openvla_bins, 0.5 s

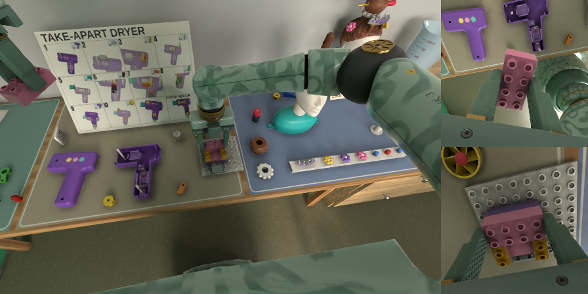R -21 -10 599, 1 62 78, 99 -14 10, 63. L -294 -102 293, 0 54 84, 96 24 -15, 31. Base. Head -9 57. Camera 546, 0 -54 -84

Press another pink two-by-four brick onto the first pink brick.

128 123 121 128 128 128 122 128 128 128 128 128 128 3 128 128 128 128 128
